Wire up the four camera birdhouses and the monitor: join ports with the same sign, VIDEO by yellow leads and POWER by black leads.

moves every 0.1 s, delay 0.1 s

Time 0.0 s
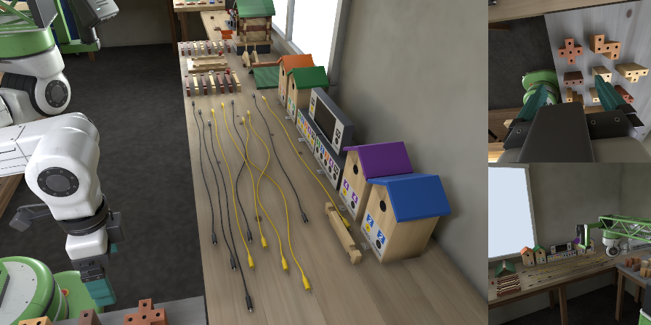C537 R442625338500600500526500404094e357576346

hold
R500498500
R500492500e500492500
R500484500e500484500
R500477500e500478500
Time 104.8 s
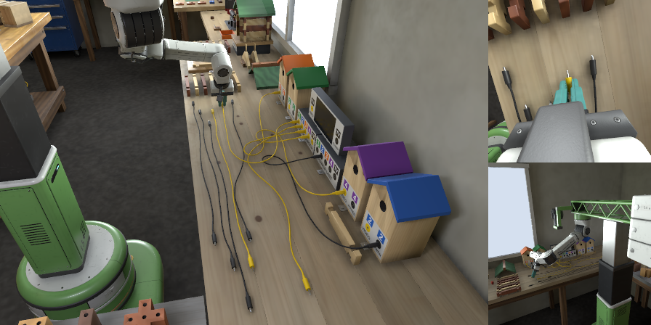C537 R474672597496590542600500510010e399594556

R511469496499517500500e492476507
R515472494500519500500e495477507
R519475493500519500500e499480507
R523479490500519500500e503484507
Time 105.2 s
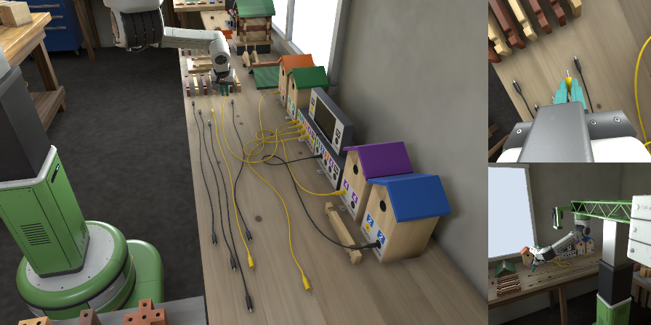C537 R480660595507591542599500484010e397585558

R526483489500519500500e507488507
R529489487500519499500e511491507
R531493486500519499500
R531497486500519500500
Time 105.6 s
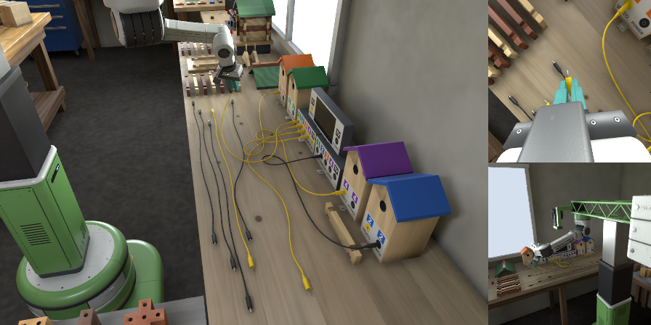C537 R492655590518591538590500457010e401581561

R531499486500519500500
R530500486500519500500
R530500486500519500500
R531502486500519499500
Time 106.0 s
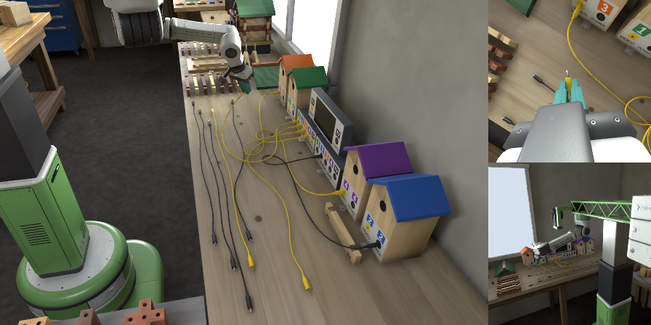C537 R505655584528591532575500434010e408580564

R530504486500519499500e519498505
R529506487500519500500
R529508488500519500500
R529513489500519500500
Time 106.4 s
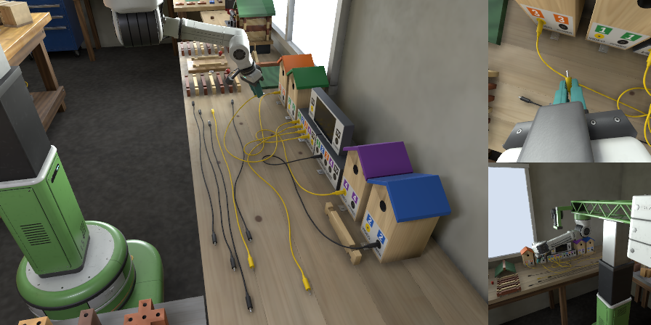C537 R518657579536591523554500416010e417581566

R527516491500519499500
R524519493500519499500
R522521494500518500500
R524518497500515500500
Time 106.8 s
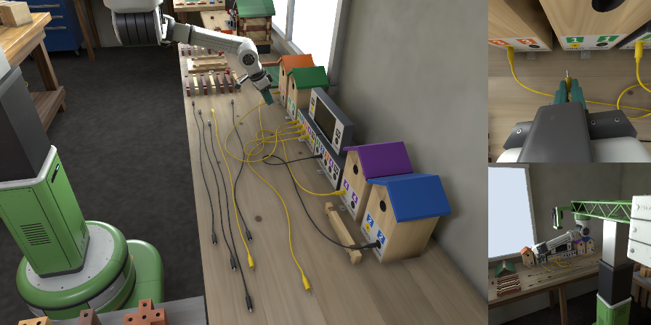C537 R528665576541591512529500404010e426586565

R524512500500510500500
R516505501501505499500
Re505500500
R500499500500500500500
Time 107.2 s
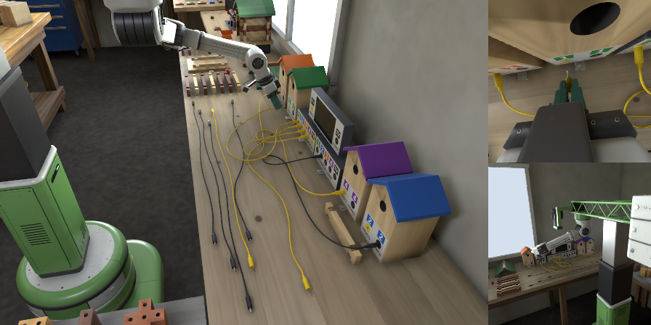C537 R535669576542590508520500402010e432588565

hold
hold
R506500501
R512500502
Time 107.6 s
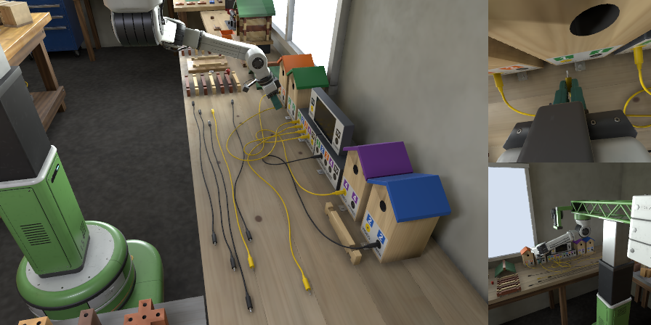C537 R536669576542590508520500402010e433588565

R513501501
R510500501
R511499502
R513499503
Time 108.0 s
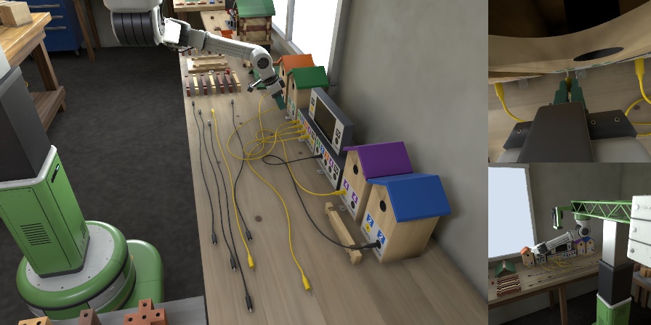C537 R541669576542591508520500402010e438589564

R514499503
R514499503
R513499503e511498500
R509499502501500498500e506498500
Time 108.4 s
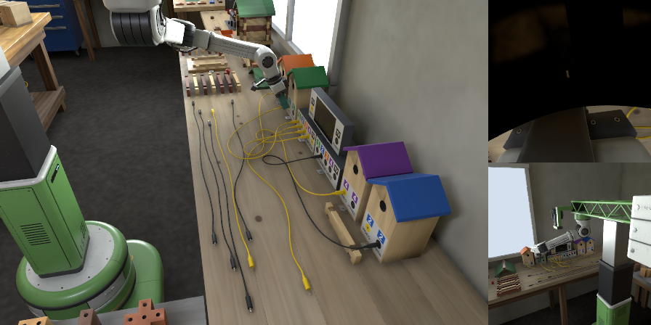C537 R543669577539592507519499402010e442588564

R503499501e498500500
R498499500e490502500
R497499500e492501501
hold
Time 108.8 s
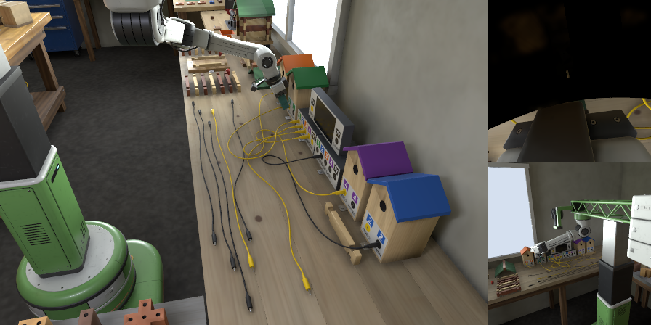C537 R543669577541591508519500402010e441588564

R498499499
hold
hold
R498499499500500500510
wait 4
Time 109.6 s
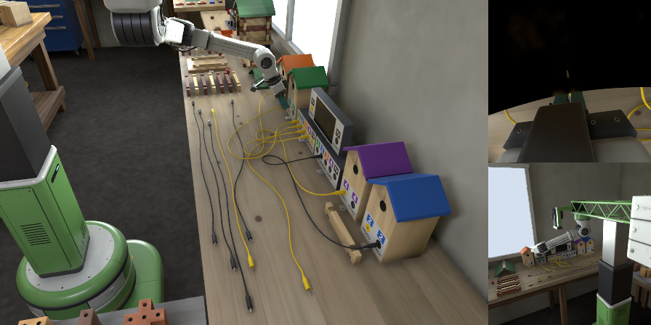C537 R543669577542590508520500402011e441588564

R498499500
R493494500500498500500
R483484500500495500500
R476478502500490500500
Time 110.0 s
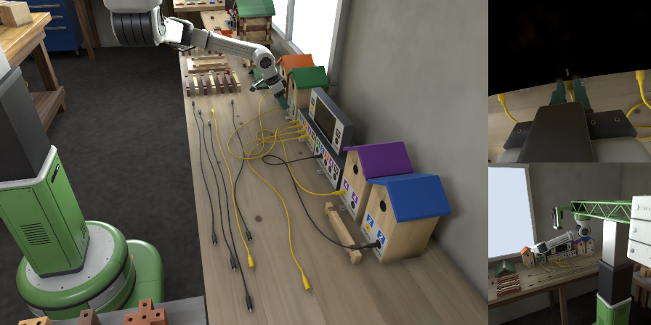C537 R540667577542590509522500402020e437586565

R475480504500485500500
R476485506499482500500
R475488509499480501500e484487503
R474491511500480501500
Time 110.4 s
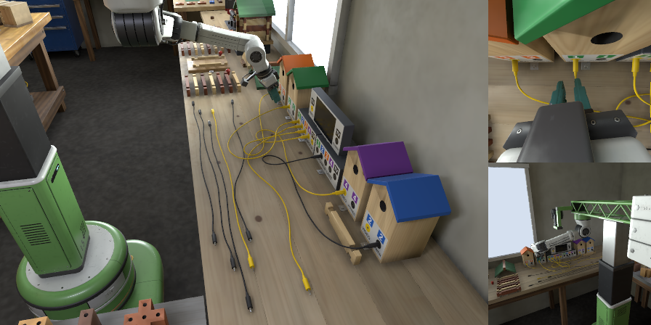C537 R530660579539591518543499410020e428581567

R474493513500480500500
R474496514500480500500
R475497515500480500500
R475499515500481500500
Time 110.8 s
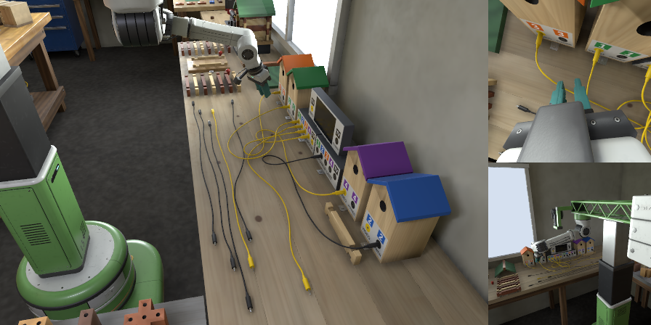C537 R519657584532591528567500426020e421580567

R474500516500480500500
R475500516500480500500e491498499
R475500516500480501500
R475500516500481501500
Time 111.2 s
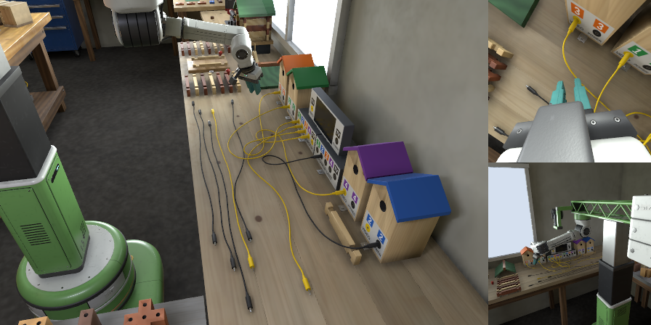C537 R509657591523591536586499448020e416579566

R474502516500480500500
R474503515500480500500
R475505515500480500500
R475507515500480500500
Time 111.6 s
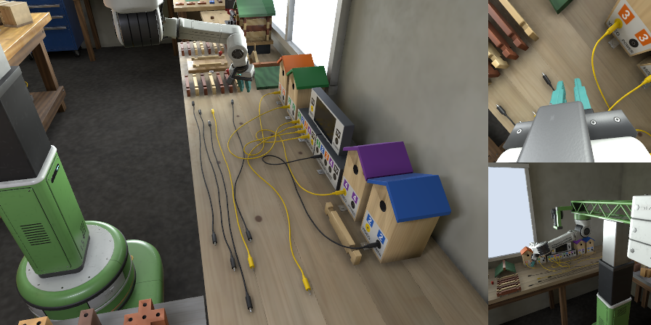C537 R498658598511591541597500475020e412582564

R475509514500480500500e497504498
R477512513500482500500e498505498
R479514512500485501500
R484513509500490501500
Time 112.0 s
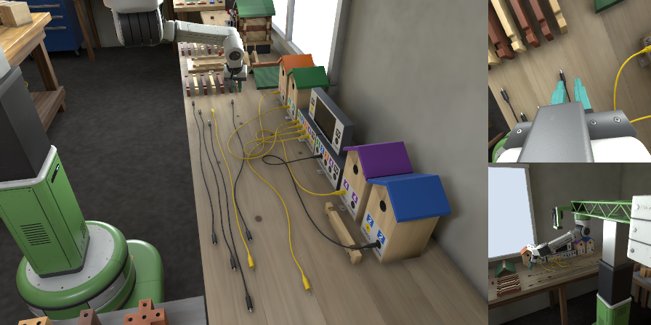C537 R488663604500591542600499502020e410585563

R492506504500495500500
hold
hold
hold
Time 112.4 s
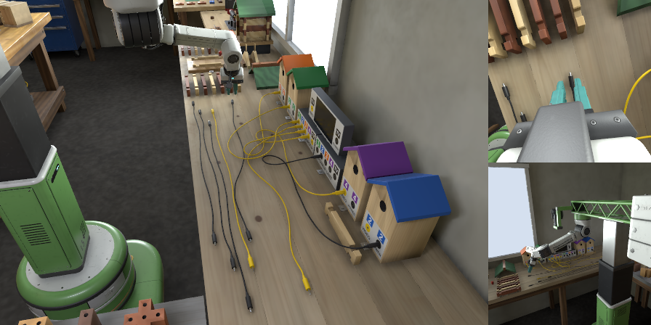C537 R485665605496591542600500509020e410586563

R501510501500500500496
R501520501
R501524500
R501521500
